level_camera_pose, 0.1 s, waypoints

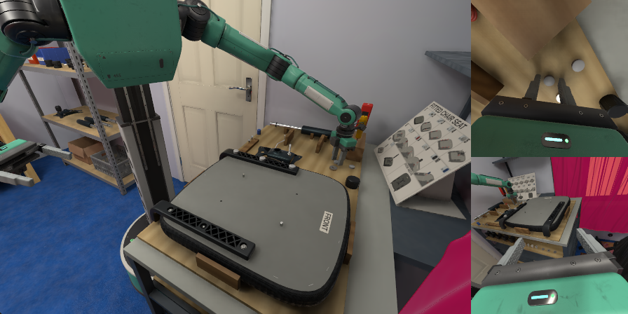R -486 294 455, 96 26 -7, -8 1 -100, 110. L 448 494 801, 0 100 0, 17 0 -99, 37. Base. Camera 523, -1 51 86, 100 1 0
R379574364596526493492501400110 L612623450500600500517500401037 B500500500

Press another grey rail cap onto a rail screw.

R378574364596526494493501400110 L612624450500600500518500402037
